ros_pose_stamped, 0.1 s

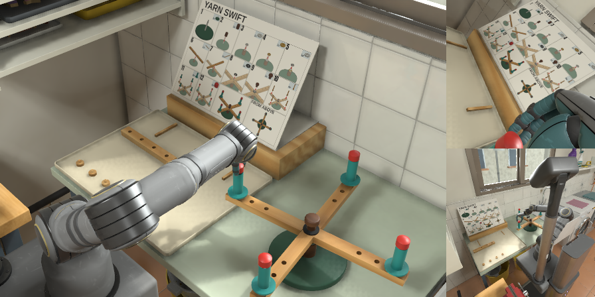R 460 -54 190, 11 12 -99, 84 51 16, 21, tips 13 20 105, 19 55 106, 3 54 106. Base. Camera -265 -717 991, 57 56 -61, 70 -72 0
pose: {position: {x: 0.4604, y: -0.0544, z: 0.1903}, orientation: {x: 0.486, y: 0.870, z: 0.081, w: 0.019}}
gripper: {position: 0.0214}
thumb: {thumb_x: 0.0130, thumb_y: 0.0204, thumb_z: 0.1050}
index: {index_x: 0.0185, index_y: 0.0552, index_z: 0.1064}
middle: {middle_x: 0.0033, middle_y: 0.0535, middle_z: 0.1055}
base: {forward: 0.0000, left: 0.0000, turn_left: 0.000}

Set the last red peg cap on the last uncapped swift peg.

pose: {position: {x: 0.4604, y: -0.0544, z: 0.1902}, orientation: {x: 0.486, y: 0.870, z: 0.081, w: 0.019}}
gripper: {position: 0.0246}
thumb: {thumb_x: 0.0130, thumb_y: 0.0185, thumb_z: 0.1050}
index: {index_x: 0.0184, index_y: 0.0564, index_z: 0.1064}
middle: {middle_x: 0.0033, middle_y: 0.0560, middle_z: 0.1055}
base: {forward: 0.0000, left: -0.0001, turn_left: 0.000}
